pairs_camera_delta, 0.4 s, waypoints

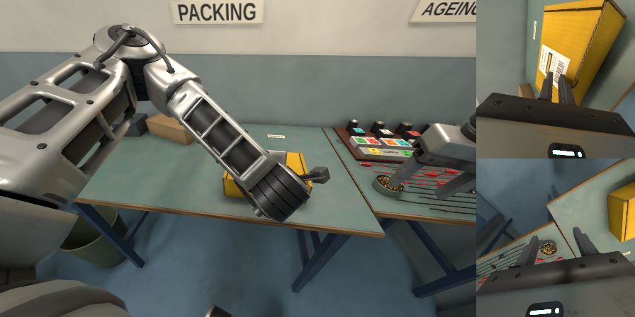R 356 54 312, 2 67 74, -93 -26 26, 66. L 78 33 422, 11 -6 99, -8 99 7, 12. Base. Head 22 38. Camera 387, 0 -79 -62

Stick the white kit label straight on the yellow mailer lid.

R: position x=+0 y=+0 z=+0 | L: position x=+3 y=-4 z=+22 rotation rx=-5.8 ry=-0.2 rz=+0.5 | base forward=+0 left=+0 turn_left=+0.0
